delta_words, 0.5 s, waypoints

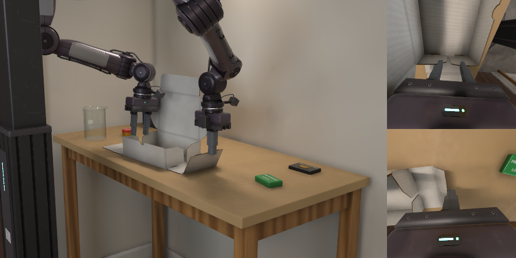R 59 381 1464, 1 100 -1, 68 -1 -73, 0. L -188 375 1701, -9 99 -8, -72 -12 -68, 42. Base. Camera 450, 0 21 98, 100 0 0

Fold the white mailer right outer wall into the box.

R left 15 down 20 away 35 tipaway 6 tipleft 6 L down 12 away 2 tipnear 1 open 2 B500500500
